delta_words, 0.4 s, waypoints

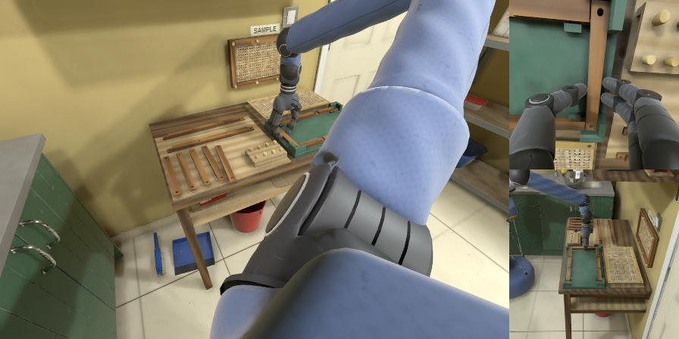R 123 539 846, -2 100 -2, -89 -3 -45, 25, tips 0 -24 176, 15 24 178, -15 24 178. Base. Head -63 42. Camera 582, 0 67 74, 100 0 0

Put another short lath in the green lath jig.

R left 17 up 37 near 12 open 3t500499500i500500500m500500500 B500500500
